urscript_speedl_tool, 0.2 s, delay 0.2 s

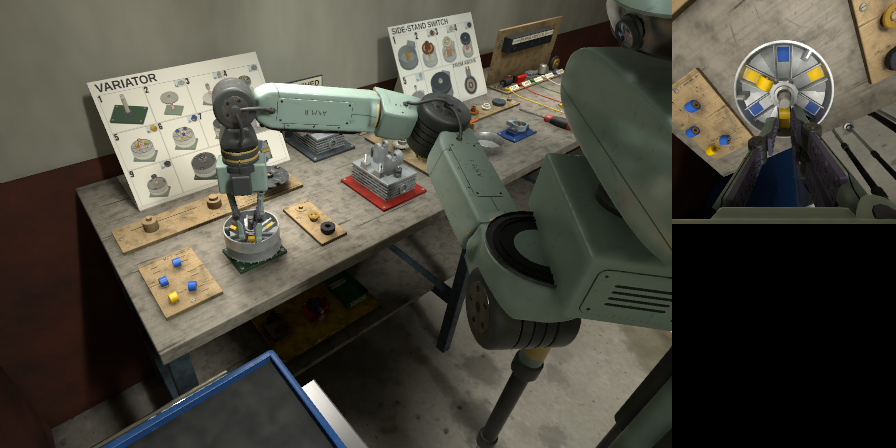R -156 518 642, 2 100 -9, 99 0 14, 17. Base. Camera 1449, 1 62 79, 100 -2 0

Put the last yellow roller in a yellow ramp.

speedl(in_tool([-0.054, -0.066, -0.099, 0.00, 0.36, -0.33]), a=5)
rq_move(220)
set_base([0.000, 0.000, 0.00])
